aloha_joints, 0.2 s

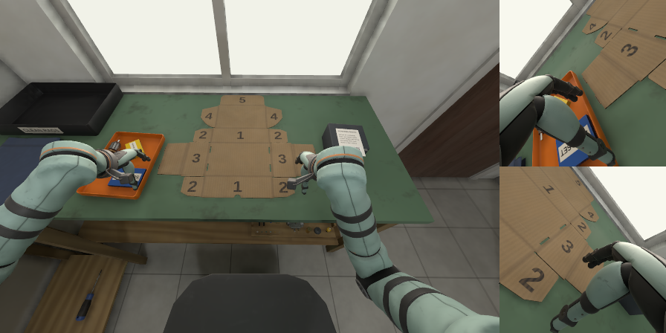R joints 27 13 -17 132 55 -140 81, 443 -148 841, -1 -1 -100, 100 0 -1, 81, tips 13 -10 103, 18 89 104, 3 90 105. L joints 15 56 -3 127 70 -97 66, 457 323 835, -2 0 -100, -100 0 2, 81, tips 13 10 103, 18 -89 104, 3 -90 105. Torso joints 189. Base. Head 0 45. Camera 172 1 1294, 55 0 -83, 0 -100 0
[0.265, 0.977, -0.060, 2.215, 1.214, -1.695, 1.148, 1.00, 0.013, 0.010, 0.103, 0.018, -0.089, 0.104, 0.003, -0.090, 0.105, 0.464, 0.231, -0.289, 2.308, 0.968, -2.450, 1.417, 1.00, 0.013, -0.010, 0.103, 0.018, 0.089, 0.104, 0.003, 0.090, 0.105, 0.189, 0.000, 0.000, 0.000, 0.000, 0.788]

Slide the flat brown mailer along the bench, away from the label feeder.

[0.269, 1.082, -0.049, 2.269, 1.248, -1.651, 1.211, 1.00, 0.013, 0.010, 0.103, 0.018, -0.089, 0.104, 0.003, -0.090, 0.105, 0.506, 0.200, -0.262, 2.361, 1.062, -2.601, 1.499, 1.00, 0.013, -0.010, 0.103, 0.018, 0.089, 0.104, 0.003, 0.090, 0.105, 0.165, 0.000, 0.000, 0.000, 0.001, 0.788]
